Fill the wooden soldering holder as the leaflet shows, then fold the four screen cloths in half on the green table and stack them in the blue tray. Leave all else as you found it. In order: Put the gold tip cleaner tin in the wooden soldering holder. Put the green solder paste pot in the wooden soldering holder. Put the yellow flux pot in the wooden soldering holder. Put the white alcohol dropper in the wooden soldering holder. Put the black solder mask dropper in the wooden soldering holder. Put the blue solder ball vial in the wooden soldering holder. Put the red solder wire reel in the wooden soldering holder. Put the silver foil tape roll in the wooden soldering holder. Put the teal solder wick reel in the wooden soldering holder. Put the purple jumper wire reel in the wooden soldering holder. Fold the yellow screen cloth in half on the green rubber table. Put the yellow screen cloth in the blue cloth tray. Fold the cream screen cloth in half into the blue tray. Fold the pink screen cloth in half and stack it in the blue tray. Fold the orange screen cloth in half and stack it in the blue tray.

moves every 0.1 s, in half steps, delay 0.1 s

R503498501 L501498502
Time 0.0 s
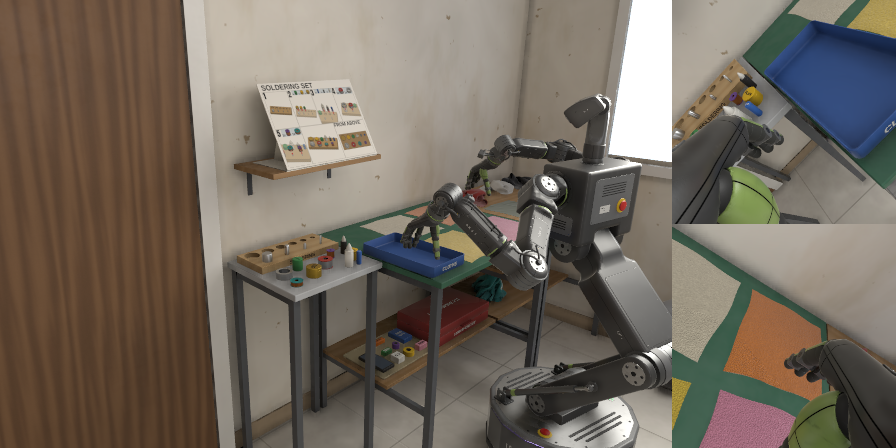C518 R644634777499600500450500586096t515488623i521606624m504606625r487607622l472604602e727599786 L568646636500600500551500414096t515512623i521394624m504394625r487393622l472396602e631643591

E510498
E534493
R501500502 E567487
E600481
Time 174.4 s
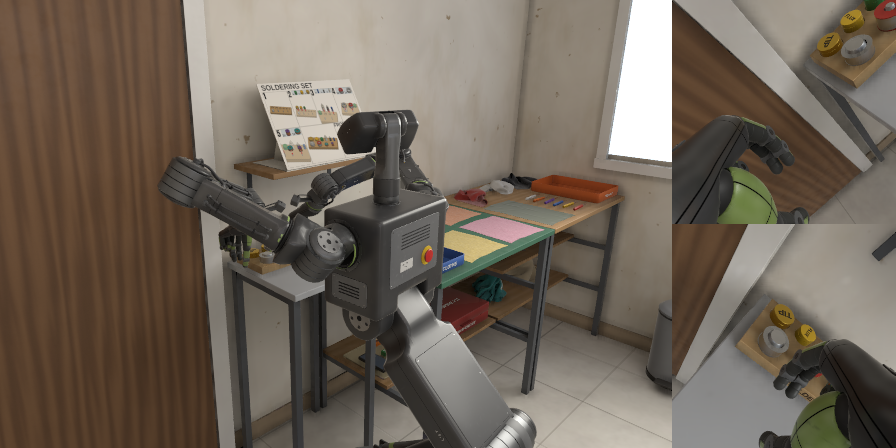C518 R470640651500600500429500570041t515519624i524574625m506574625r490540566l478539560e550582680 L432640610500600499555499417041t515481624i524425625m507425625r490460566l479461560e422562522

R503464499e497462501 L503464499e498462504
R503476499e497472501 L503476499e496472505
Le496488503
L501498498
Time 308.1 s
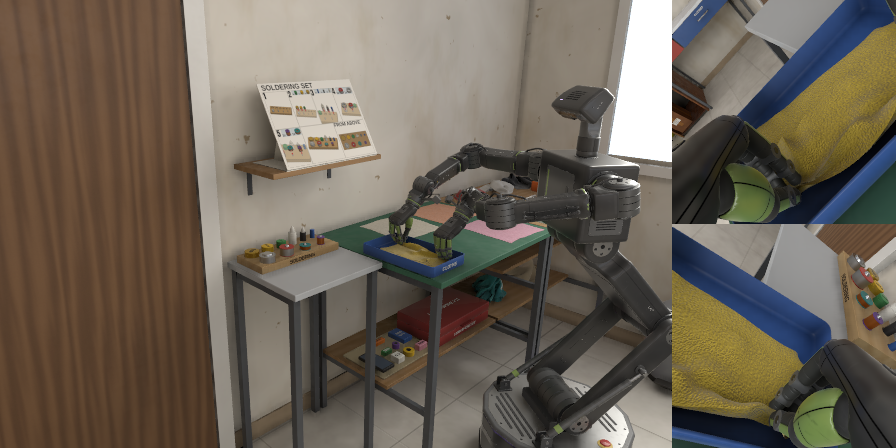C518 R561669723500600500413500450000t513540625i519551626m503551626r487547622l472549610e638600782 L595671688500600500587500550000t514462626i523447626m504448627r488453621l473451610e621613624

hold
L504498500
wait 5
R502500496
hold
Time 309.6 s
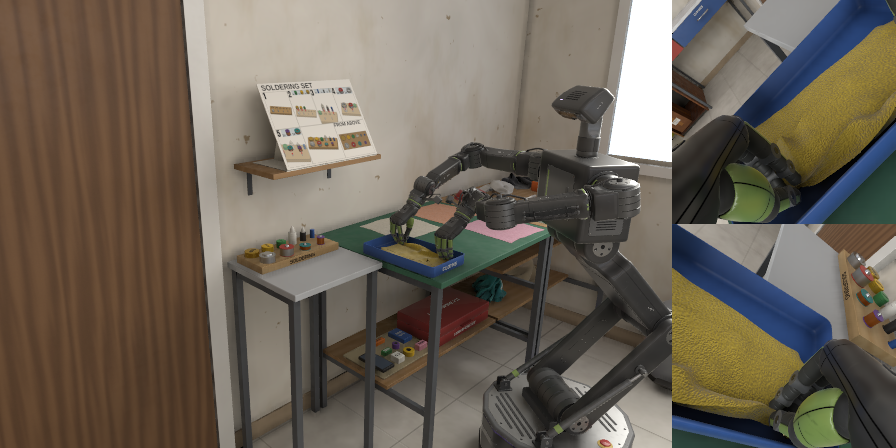C518 R562669723500600500413500450000t514540625i521551626m503551626r487548622l472550609e639600782 L595671688500600500587500550000t514462626i522447626m503448627r488452622l472450610e621613624

R497496494t501486500i500516501m501512500r500519500l500516500 L497498494t501514499i499485499m501486499r500485500l499482500
R497494494t501484501i500517500m500512500 L497496494t500515500i500486500m501486500l501488499
R499494494t500492500i500508499l501506499 L499494494t500508500i500493500m500492501r501495499
R498492496i500502499 L498492496m500497500l501498499
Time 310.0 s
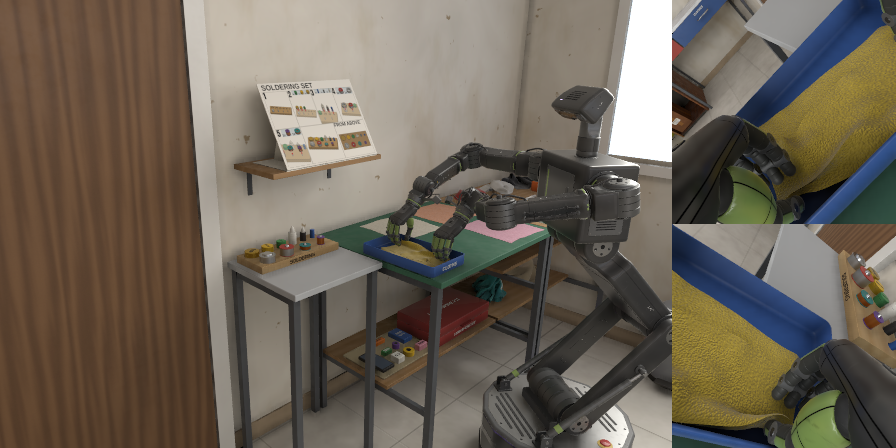C518 R561669722500600500413500450028t515526624i521569626m504568626r487568622l472568609e638600781 L594671687500600500587500550028t515475624i521432626m504432625r487434622l472430610e621613623

R498488496t500499500m500501500l501503500 L498488496
R498484496 L499484494
R497482494 L499484494
R497480492t500501500 L497482494
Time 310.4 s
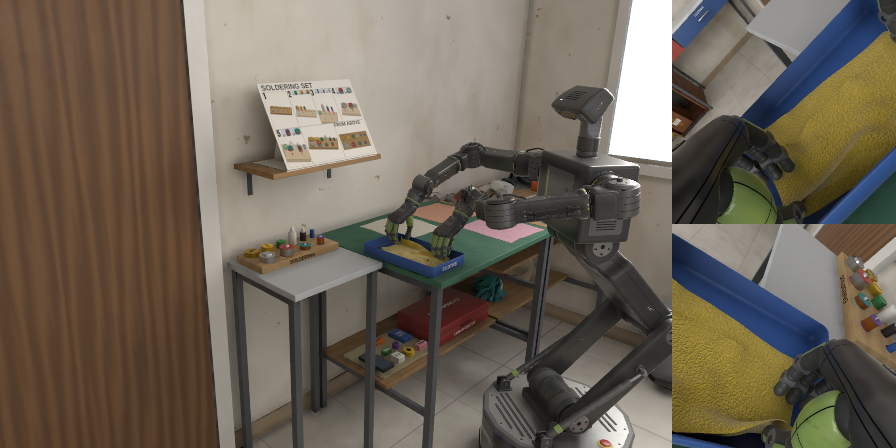C518 R560666721500600500413500450029t515525624i521569625m504569626r487569622l473571609e637599781 L593668686500600500587500550029t515475624i521432626m504431625r488431622l472429609e621611622

R497480494 L497480494
R495476491 L495474491
R491472489 L493472489
R489468487 L491470487
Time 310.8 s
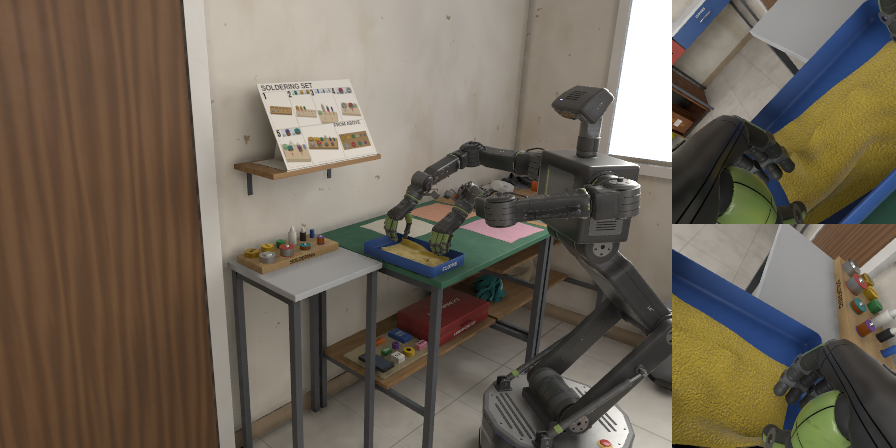C518 R558662719500600500413500450028t515525624i521569625m504569626r487569622l473571609e636598780 L591663685500600500587500550029t515475624i521432626m504431625r488431622l472429609e620609621

R491470487 L491470487
R493476489 L493476489
R497482494 L497484494
L498490496
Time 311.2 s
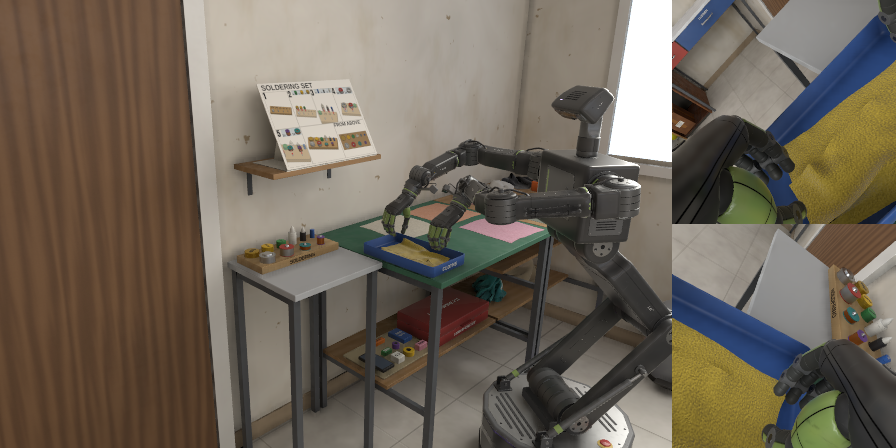C518 R556657718500600500413500450028t515525624i521569625m504569626r487569622l473571609e635597779 L590659683500600500587500550029t515475624i521432626m504431625r488431622l472429609e619607619

R500494498
hold
hold
R502506498t500504500i500495500m500494500r500495500l500495500e496494498 L502506498t500494500i500506500m500505500r500505500l500505500
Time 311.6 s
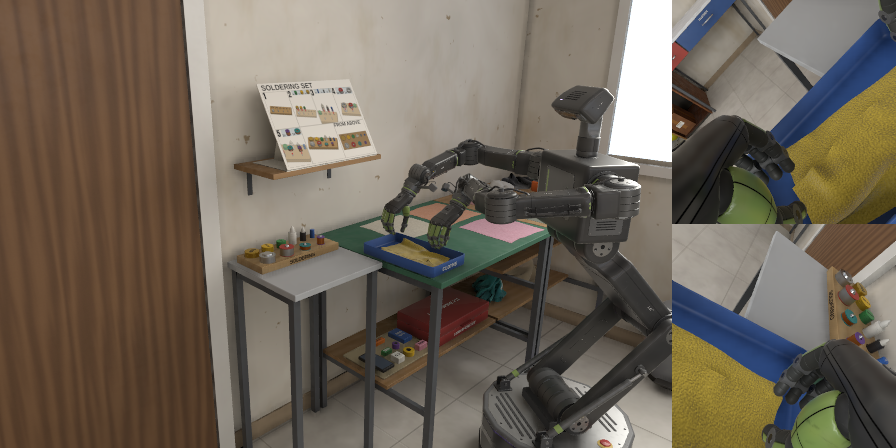C518 R556656718500600500413500450028t515525624i521569625m504569626r487569622l473571609e634597779 L589658683500600500587500550029t515475624i521432626m504431625r488431622l472429609e619606619

R502516498 L500516500
R500526498t500504500i500495500m500494500r500495500l500495500 L498526500500500498500t500494500i500506500m500505500r500505500l501505500
R500534498500498498500t500504500i500496500r500497500l500497500 L498534500t500498500m500501500r500503500
R498532498t500504499i500498499m500498499 L498532500500500496500t500493498i500505498m500502499l500502500
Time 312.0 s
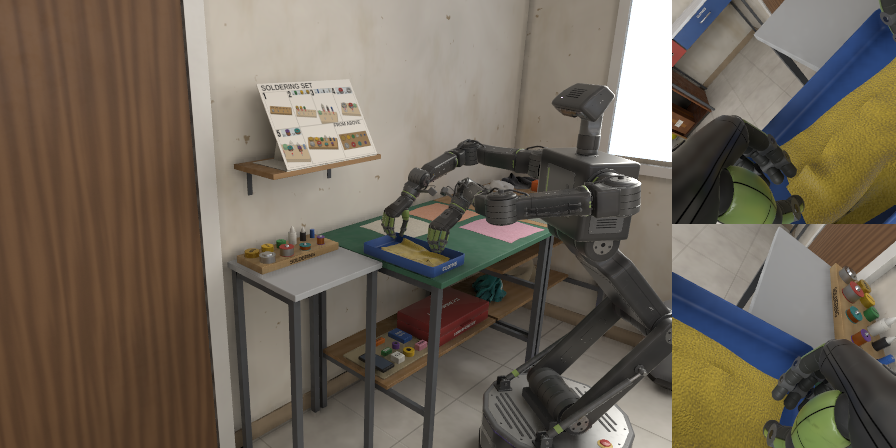C518 R556662717501600500414501450017t515530624i521562625m504562626r487563622l472565609e633597778 L589664683501600500587499550016t515469625i521439626m504437625r488437622l473435609e620609619

R498532498t500502500i500499500 L498532500t500497499i500502499m500501500l500501500
R500526498t500505498i500497499m500498499 L498524498500498498500t500501500i500499500m500502500
R500516498t501510497i500494498m500497499 L498516498t500503501
R502506498t500501500i500499500m500500501 L500506498t500502501
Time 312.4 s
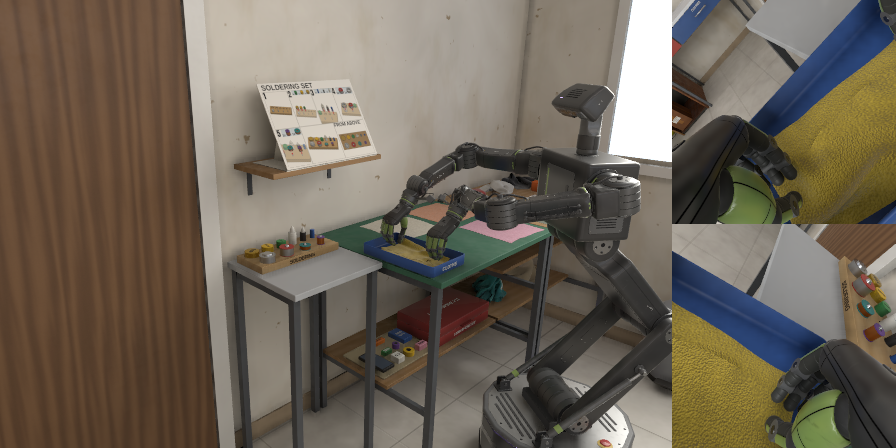C518 R555668717501600500414501449007t516537622i521558624m504559624r487562622l472564609e632600777 L588670683503600500586497551013t515467624i521440625m504438625r488438622l473436609e621612620

Rt500503500i500499500m501500500
Rt499494503i500504502m500502501 L502498498
Ri500503501
Rt500495501
